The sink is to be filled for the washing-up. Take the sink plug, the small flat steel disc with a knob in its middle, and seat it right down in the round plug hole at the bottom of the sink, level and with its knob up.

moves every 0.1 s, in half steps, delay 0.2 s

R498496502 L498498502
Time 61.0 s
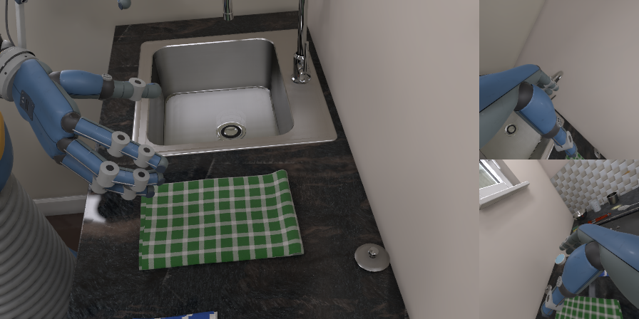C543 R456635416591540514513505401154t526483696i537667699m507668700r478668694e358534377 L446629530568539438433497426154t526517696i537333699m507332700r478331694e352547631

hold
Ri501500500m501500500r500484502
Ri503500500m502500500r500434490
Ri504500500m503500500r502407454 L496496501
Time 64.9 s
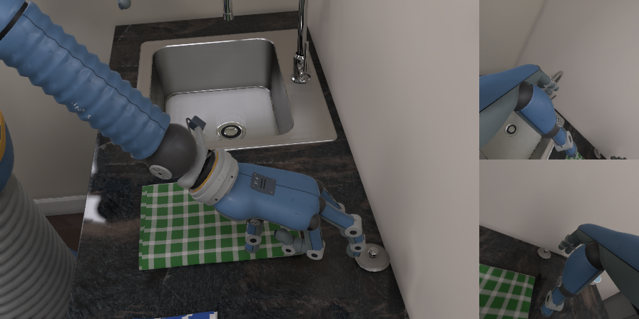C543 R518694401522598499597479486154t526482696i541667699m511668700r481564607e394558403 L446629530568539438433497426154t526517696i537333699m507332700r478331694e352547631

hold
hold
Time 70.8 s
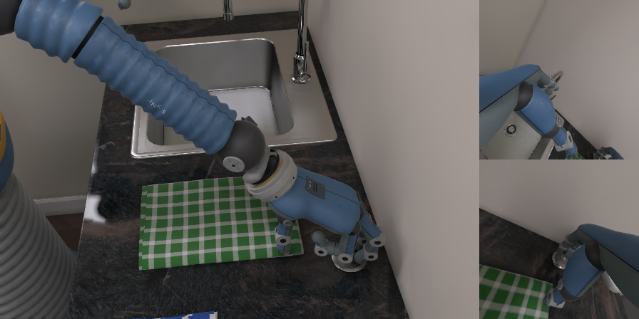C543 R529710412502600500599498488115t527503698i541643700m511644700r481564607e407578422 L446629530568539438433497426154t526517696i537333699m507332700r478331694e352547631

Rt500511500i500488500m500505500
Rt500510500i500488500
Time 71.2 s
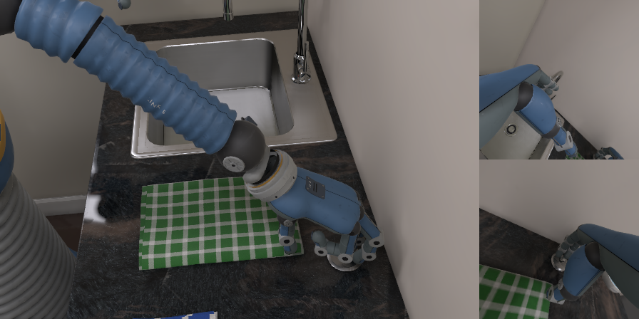C543 R529710412502600500599498488094t527516698i541628700m511645700r481564607e407578422 L446629530568539438433497426154t526517696i537333699m507332700r478331694e352547631

Rt500509500i500488500
Rt500509500i500488500
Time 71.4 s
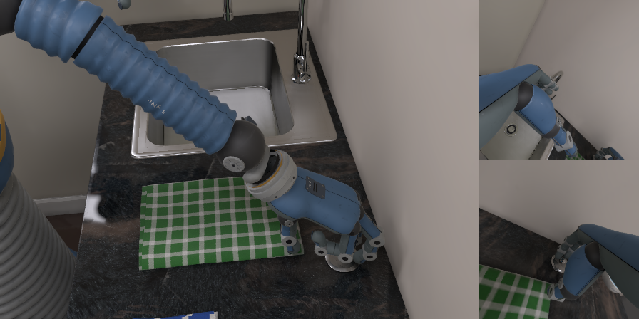C543 R529710412502600500599498488085t527522698i542620700m511645700r481564607e407578422 L446629530568539438433497426154t526517696i537333699m507332700r478331694e352547631

Rt500508500i500488500
Rt500508500i500495500
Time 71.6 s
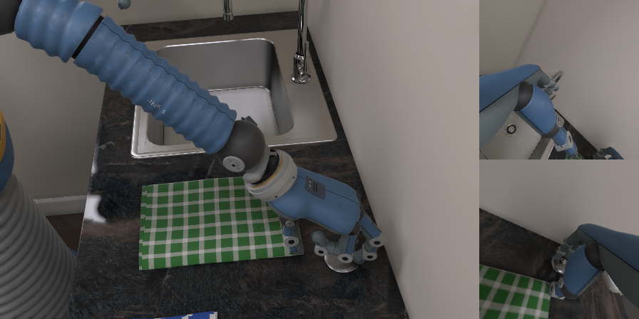C543 R529710412502600500599498488076t527527698i542613700m511645700r481564607e407578422 L446629530568539438433497426154t526517696i537333699m507332700r478331694e352547631

Rt500509500i500494500
Rt500509500
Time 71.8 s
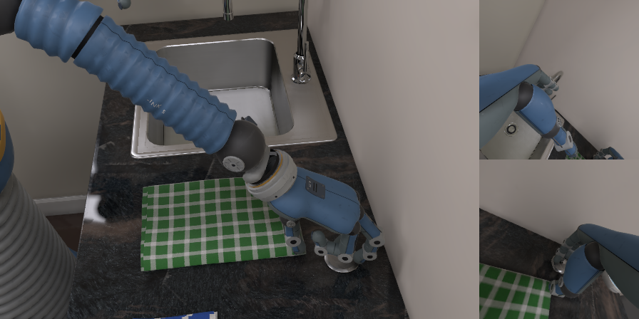C543 R529710412502600500599498488068t527532698i542607700m511645700r481564607e407578422 L446629530568539438433497426154t526517696i537333699m507332700r478331694e352547631

Rt500509500
Rt499510500
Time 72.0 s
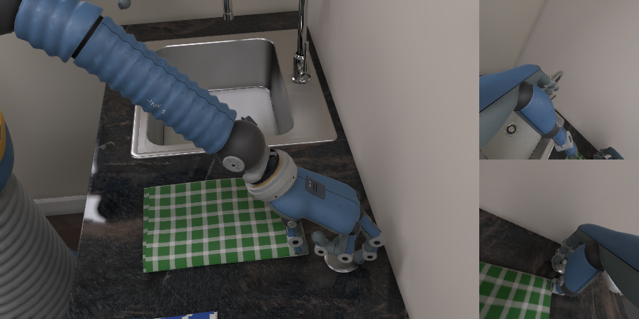C543 R529710412502600500599498488062t527537698i542604700m511645700r481564607e407578422 L446629530568539438433497426154t526517696i537333699m507332700r478331694e352547631

Rt500504499i500495499m500495500r500501498
Rt501513496i499489497m500488499r500500495
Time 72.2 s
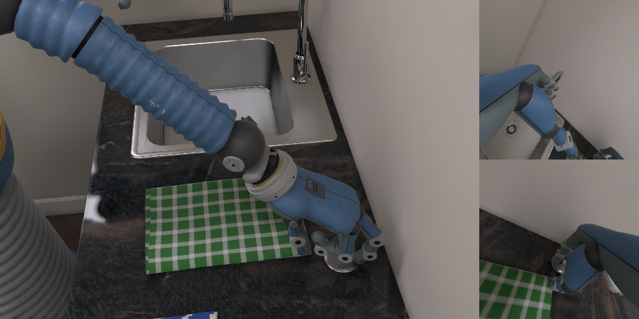C543 R529710412502600500599498488054t527544698i542603700m511645700r481564607e407578422 L446629530568539438433497426154t526517696i537333699m507332700r478331694e352547631

Rt502523492i498483495m500482498
Rt502524492i498486496m500485498r500500495
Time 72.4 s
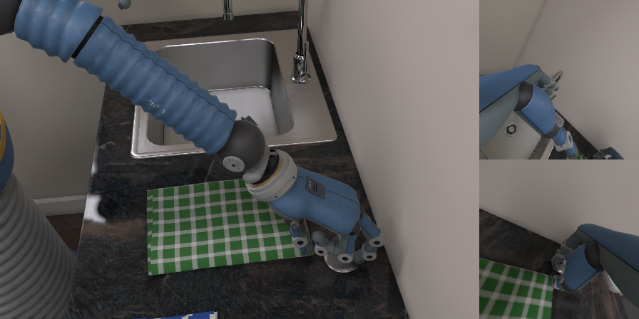C543 R529710412502600500599498488047t527547697i541598699m511640699r481565605e407578422 L446629530568539438433497426154t526517696i537333699m507332700r478331694e352547631

R498496502t499489503i501510503m500501501r500500504
Rt498484505i501509503m500500501r500500504
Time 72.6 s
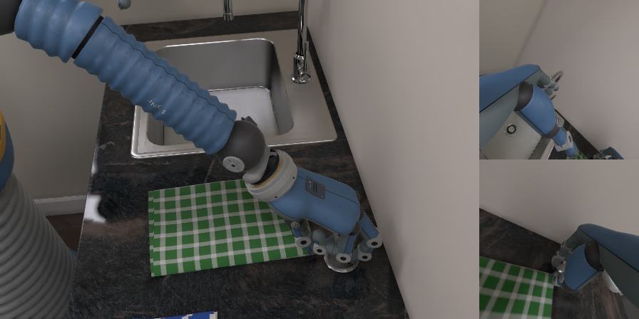C543 R529710412502600500599498488015t529566691i540587695m511627698r481565601e407578422 L446629530568539438433497426154t526517696i537333699m507332700r478331694e352547631

Rt499497502i500501501m500494500r500501501
Rt502520494i499487497m500485498r500500495
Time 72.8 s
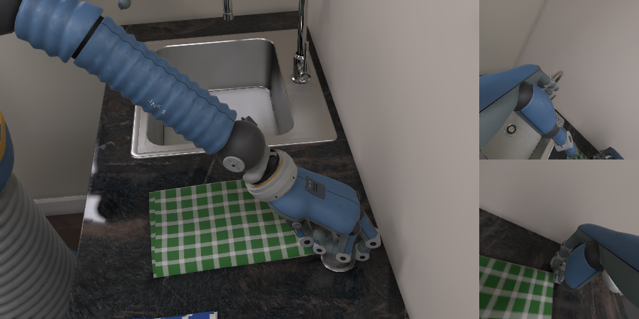C543 R529710412502600500599498488037t527551696i541597699m511631699r481564605e407578422 L446629530568539438433497426154t526517696i537333699m507332700r478331694e352547631

Rt500496502i501507501m500496501r500500502
Rm500493502
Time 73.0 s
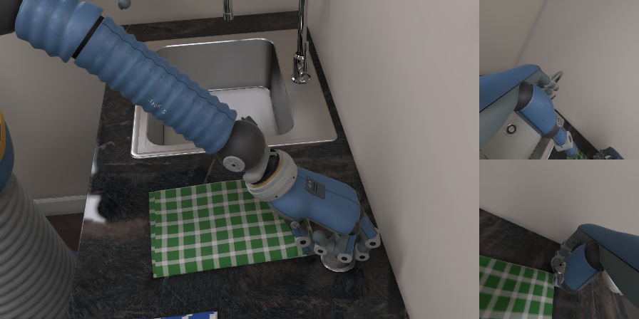C543 R529710412502600499599498488021t527559694i540590697m511623698r481565603e407578422 L446629530568539438433497426154t526517696i537333699m507332700r478331694e352547631

Rt499493503i501503502m500499501r500500503
Rt501514496i499489498m500493498r500501496
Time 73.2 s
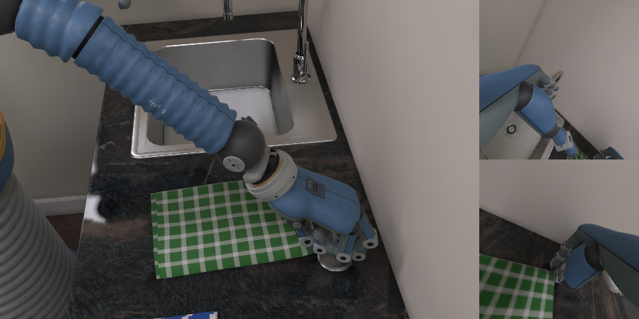C543 R529710412502600500599498488031t527553697i541598699m511621700r481564606e407578422 L446629530568539438433497426154t526517696i537333699m507332700r478331694e352547631

Rt502525492i498483496m500491496r500500495
Rt501516495i498489497m500492498r500500495
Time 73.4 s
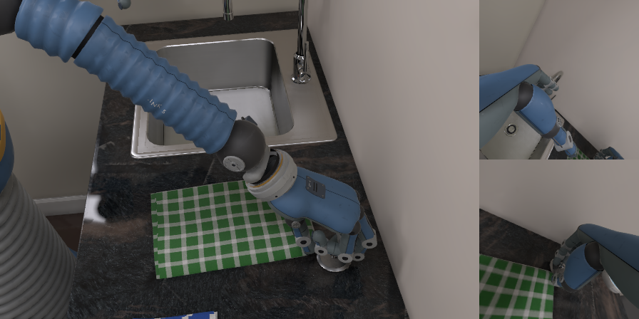C543 R529710412502600499599498488024t527556696i541594699m511618699r481565605e407578422 L446629530568539438433497426154t526517696i537333699m507332700r478331694e352547631

Rt500504500i500497500m500497500r500500495
Rt498475506i501515503m500487502r500500505
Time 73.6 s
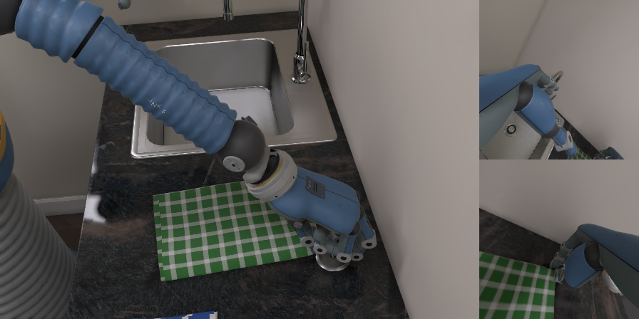C543 R529710412502600499599498488006t528568693i540586697m511613697r481565601e407578422 L446629530568539438433497426154t526517696i537333699m507332700r478331694e352547631

Rt498471506i501514502m500486502
Rt499472505i501515502m500485501
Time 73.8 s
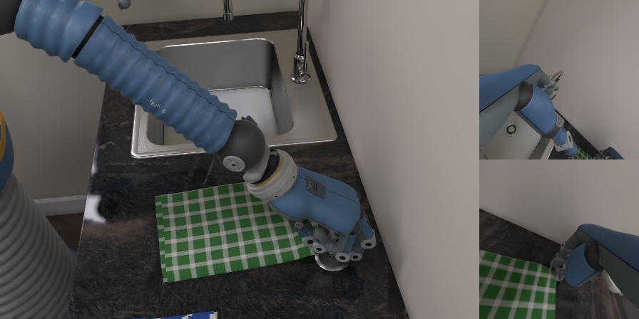C543 R529710412502600500599498488019t527555696i541593699m511608699r481564603e407578422 L446629530568539438433497426154t526517696i537333699m507332700r478331694e352547631

Rt500492501m500492500r500500502
R496496499t500503499m500496500
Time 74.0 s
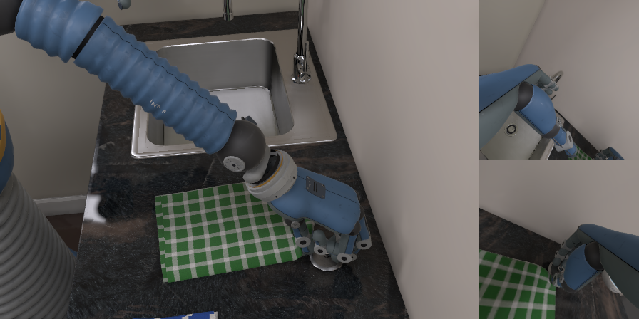C543 R529710412502600499599498488033t526541699i541600699m511600700r481565606e407578422 L446629530568539438433497426154t526517696i537333699m507332700r478331694e352547631

Rt500507499m500499500
R496494499t500506499m500501500
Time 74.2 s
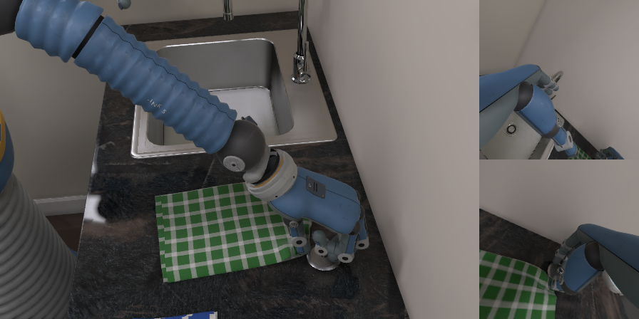C543 R529710412502600499599498488033t526542698i542603700m511597700r481564606e407578422 L446629530568539438433497426154t526517696i537333699m507332700r478331694e352547631

Rm500502500
Rt500503500i500499500m500502500
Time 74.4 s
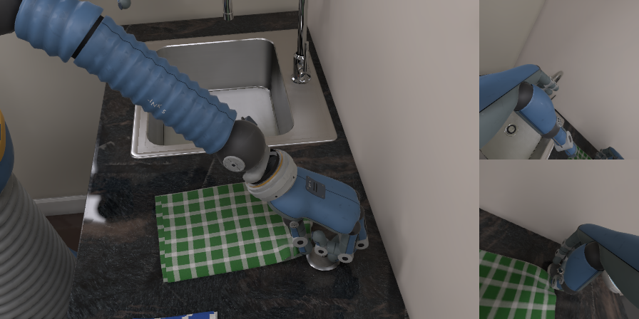C543 R529710412502600499599498488030t526544698i542603700m511598700r481564606e407578422 L446629530568539438433497426154t526517696i537333699m507332700r478331694e352547631

Rm500503500
Rt500501500m500504499
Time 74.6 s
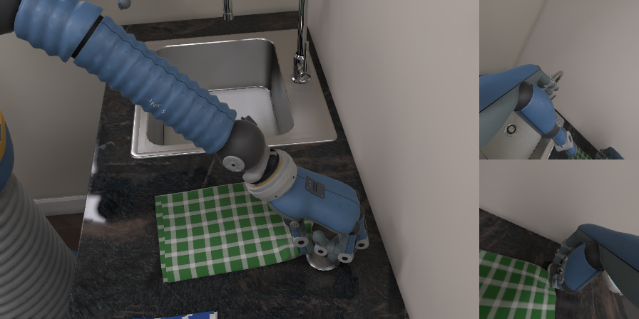C543 R529710412502600499599498488029t526546698i542603700m511599700r481564606e407578422 L446629530568539438433497426154t526517696i537333699m507332700r478331694e352547631

hold
Rm500502500
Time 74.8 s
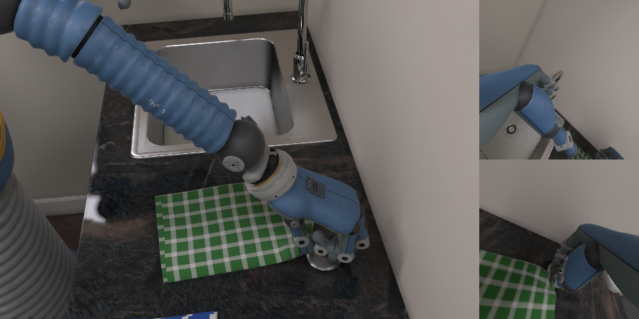C543 R529710412502600500599498488029t526547698i542602700m511601700r481564606e407578422 L446629530568539438433497426154t526517696i537333699m507332700r478331694e352547631

hold
hold
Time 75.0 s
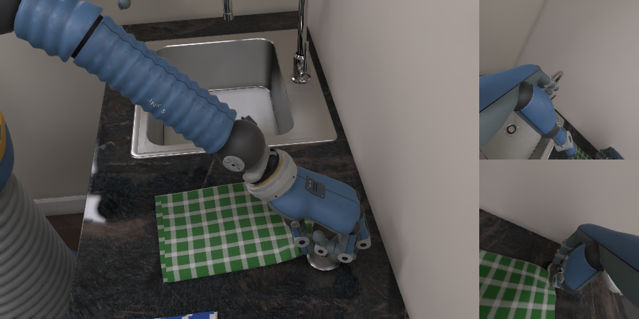C543 R529710412502600500599498488030t526547698i542602700m511603700r481564606e407578422 L446629530568539438433497426154t526517696i537333699m507332700r478331694e352547631

R498496502500500498500
hold
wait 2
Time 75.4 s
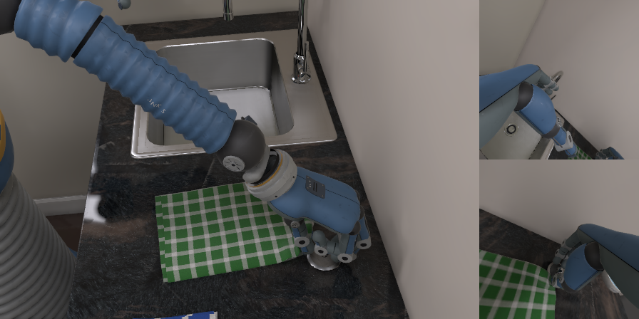C543 R529710412502600500599498488030t526547698i542602700m511603700r481564606e407578422 L446629530568539438433497426154t526517696i537333699m507332700r478331694e352547631

hold
hold
hold
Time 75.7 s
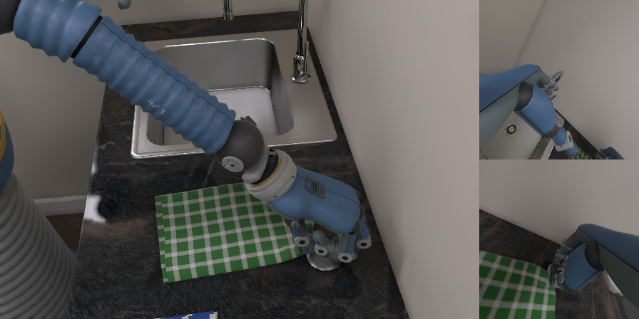C543 R529710412502600500599498488030t526547698i542602700m511603700r481564606e407578422 L446629530568539438433497426154t526517696i537333699m507332700r478331694e352547631

R496496499
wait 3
R496496501498500498500
hold
hold
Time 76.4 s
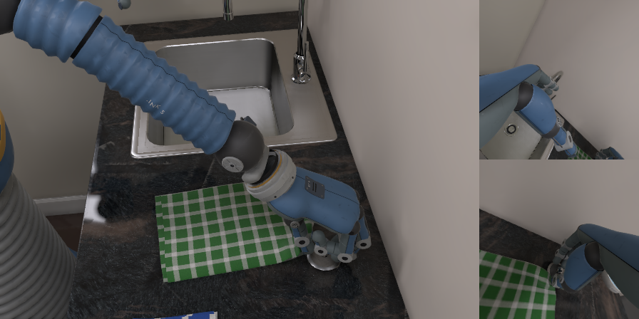C543 R529710412503600499599497488030t526547698i542602700m511603700r481564606e407578422 L446629530568539438433497426154t526517696i537333699m507332700r478331694e352547631

hold
hold
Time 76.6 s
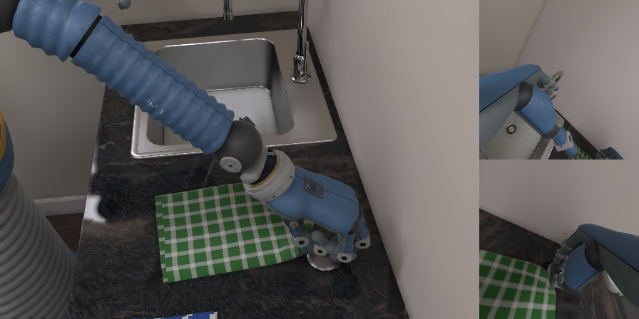C543 R529710412503600499599497488030t526547698i542602700m511603700r481564606e406577422 L446629530568539438433497426154t526517696i537333699m507332700r478331694e352547631

R498496500
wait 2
R498496500500500498500
hold
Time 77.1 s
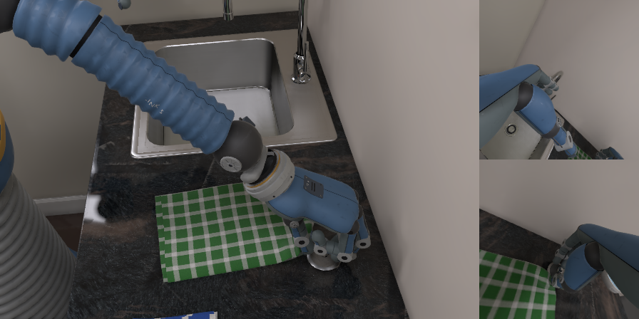C543 R529710412503600499599497488030t526547698i542602700m511603700r481564606e406577422 L446629530568539438433497426154t526517696i537333699m507332700r478331694e352547631

hold
R496496501
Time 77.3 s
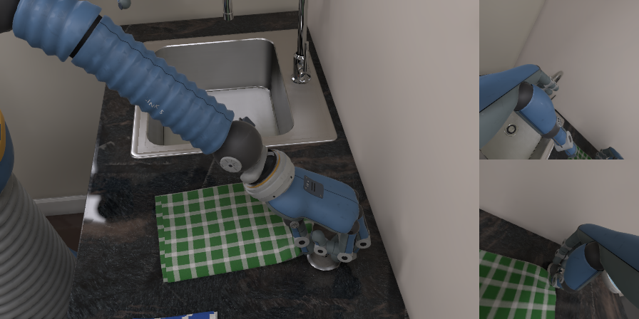C543 R529710412504600499599496488030t526547698i542602700m511603700r481564606e406577422 L446629530568539438433497426154t526517696i537333699m507332700r478331694e352547631

hold
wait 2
R496496499500500498500
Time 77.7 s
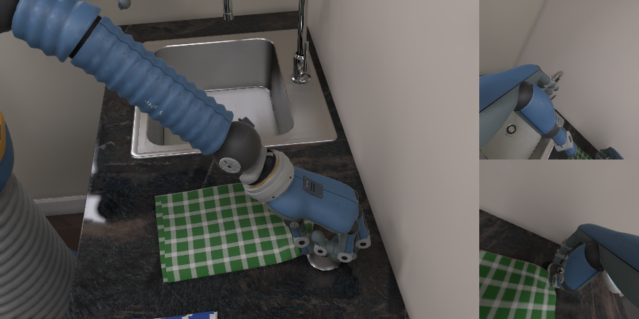C543 R529710412504600499599496488030t526547698i542602700m511603700r481564606e406577422 L446629530568539438433497426154t526517696i537333699m507332700r478331694e352547631

hold
hold
hold
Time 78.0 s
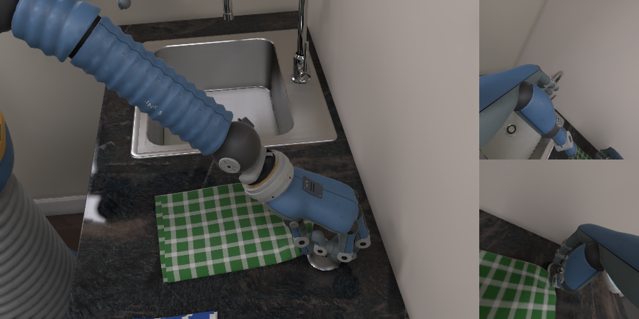C543 R529710412505600499599495488030t526547698i542602700m511603700r481564606e406577421 L446629530568539438433497426154t526517696i537333699m507332700r478331694e352547631

hold
R498496502
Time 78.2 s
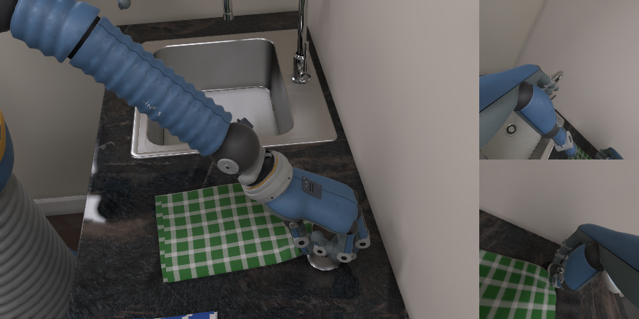C543 R529710412505600499599495488030t526547698i542602700m511603700r481564606e406577421 L446629530568539438433497426154t526517696i537333699m507332700r478331694e352547631

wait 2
R496476499t500499500i500501500
R496460499t500499500
R497462495499500496500t501500500
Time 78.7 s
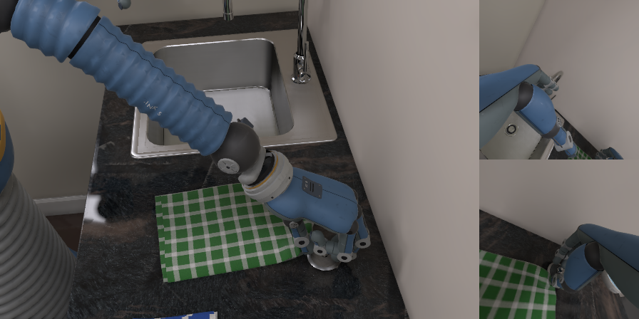C543 R529709412505600499599495488031t526547698i542603700m511603700r481564606e406577421 L446629530568539438433497426154t526517696i537333699m507332700r478331694e352547631

R497484493t500501500
R497510493
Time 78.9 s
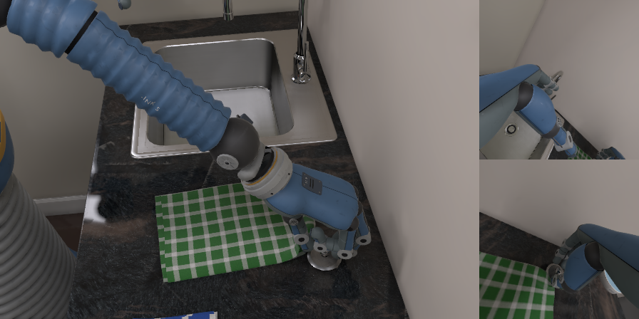C543 R529705412506600499599494488031t527546698i542603700m511603700r481564606e405574421 L446629530568539438433497426154t526517696i537333699m507332700r478331694e352547631

R499522496
R498522498i500499500
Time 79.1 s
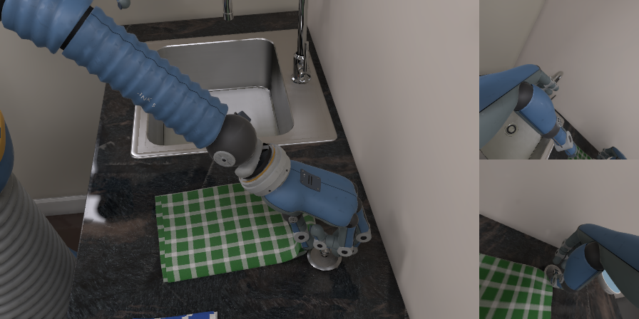C543 R529706411507600499599493488030t526547698i542603700m511603700r481564606e405574420 L446629530568539438433497426154t526517696i537333699m507332700r478331694e352547631

R496518499
L496496501
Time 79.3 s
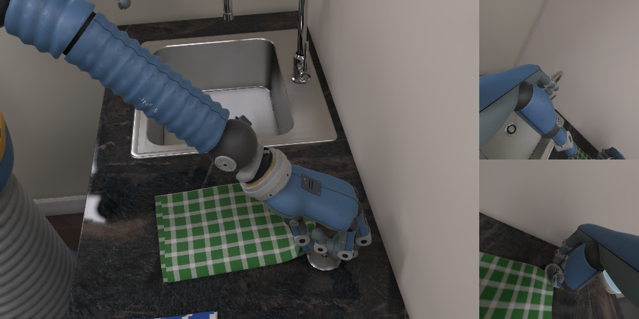C543 R529709411506600499599494488030t526547698i542603700m511603700r481564606e406576420 L446629530568539438433497426154t526517696i537333699m507332700r478331694e352547631

hold
hold
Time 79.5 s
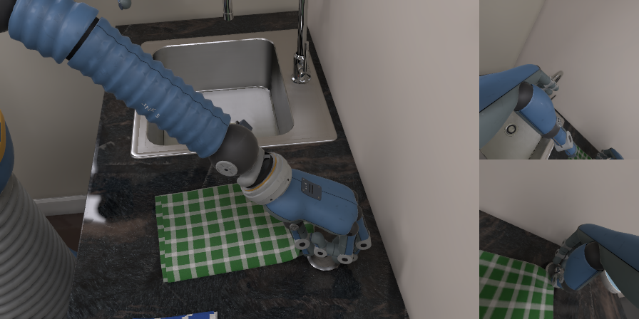C543 R529710411506600499599494488030t526547698i542602700m511603700r481564606e406577420 L446629530568539438433497426154t526517696i537333699m507332700r478331694e352547631

R498496500
hold
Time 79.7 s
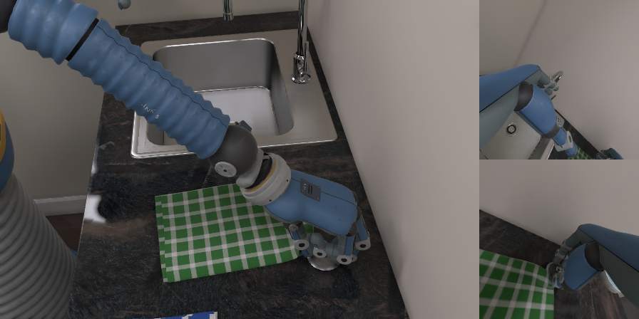C543 R529710411506600499599494488030t526547698i542602700m511603700r481564606e406576420 L446629530568539438433497426154t526517696i537333699m507332700r478331694e352547631

hold
hold
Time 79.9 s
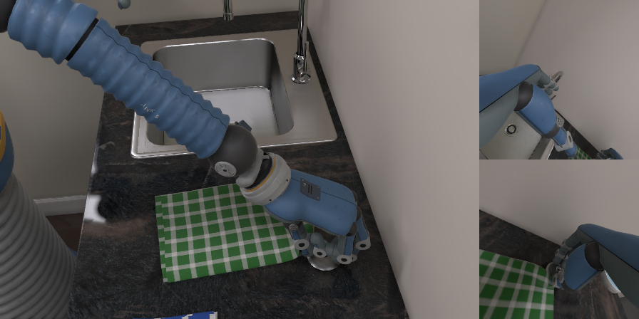C543 R529710411506600499599494488030t526547698i542602700m511603700r481564606e406577420 L446629530568539438433497426154t526517696i537333699m507332700r478331694e352547631

Rt500505500i500495500m500495500
hold
Rt500505500i500495500m500494500
